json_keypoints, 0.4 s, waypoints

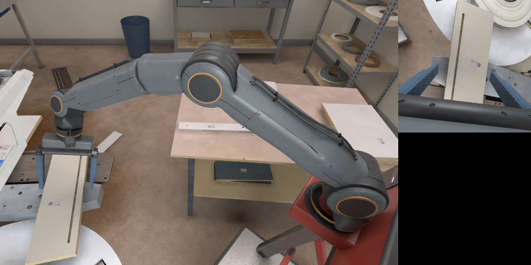R 678 418 263, -9 40 -91, 58 77 28, 128. Camera 87 505 939, 45 -56 -69, -76 -65 4
{"arm": {"points": [688.4, 370.2, 372.4, 635.3, 361.1, 242.1, 720.5, 474.8, 283.6]}}

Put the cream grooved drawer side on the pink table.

{"arm": {"points": [707.0, 408.5, 336.0, 645.0, 387.2, 211.1, 731.6, 504.6, 235.8]}}
